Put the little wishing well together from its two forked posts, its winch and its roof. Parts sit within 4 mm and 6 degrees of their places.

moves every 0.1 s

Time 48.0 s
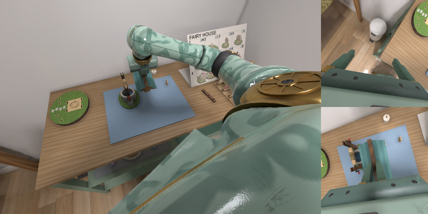C554 R474598373489592537596500529011e550567347 L364608255470589534574499568110e388571165

R447481509501496500500
R452488508500497500500
R462497507500498501500
R475505505501498501500
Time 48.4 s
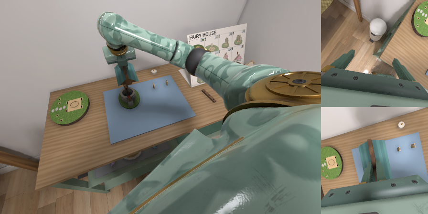C554 R456593376488592537594499534011e529565348 L364608255470589534574499568110e388571165

R489508503
R497508501
R500506500
hold
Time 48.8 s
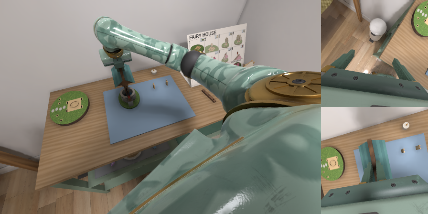C554 R450596377487592537594499535011e527567346 L364608255470589534574499568110e388571165

hold
hold
R501502499
R501505499
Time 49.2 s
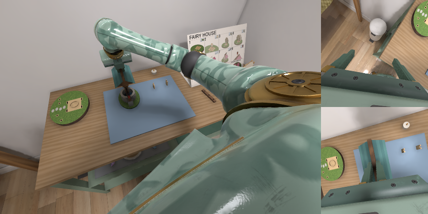C554 R451597377487592537594500535011e527567346 L364608255470589534574499568110e388571165

R500507499
R500508500
R500509500
R501508500e501508497
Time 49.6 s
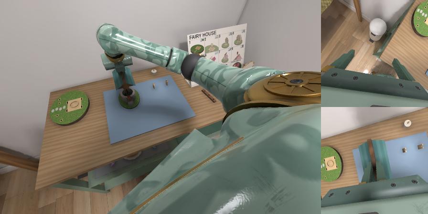C554 R451600377487592537594499535011e527569346 L364608255470589534574499568110e388571165

R500506499
R500504499
hold
hold
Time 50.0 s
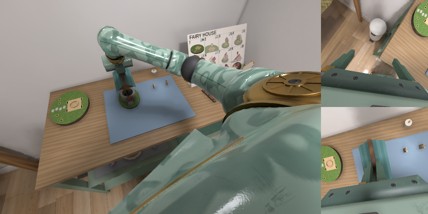C554 R450602377486592538594500535011e527570345 L364607255470589534574499567110e388571165

R501501500499500500527
hold
hold
hold
hold
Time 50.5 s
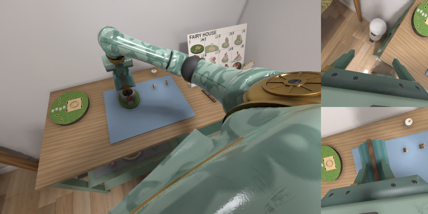C554 R451602377486592537594500535038e527570345 L364607255470589534574499568110e388571165

hold
R501495498
R502490496
R503481493
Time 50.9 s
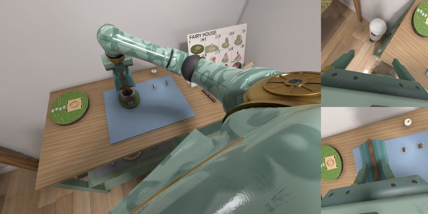C554 R451600376486592537594500535038e528570345 L364607255470589534574499567110e388571165

R504474489501499500494
R507471482502499501500
R510474475502499501500
R514487468503498501500
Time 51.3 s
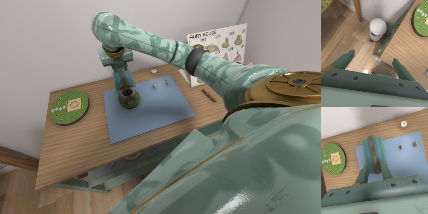C554 R454590369485591539593500536032e530565348 L364607255470589534574499567110e388571165

R515504464504498501496
R514525466504498502500
R512539471504498501500
R509546480503499501500
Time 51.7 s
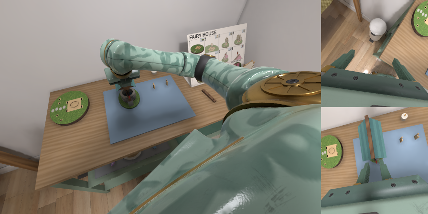C554 R460600355481587545592500539028e537570346 L364607255470589534574499567110e388571165

R505546489e512528485
R501540499501499500500e509523486
R498533505
R497523507
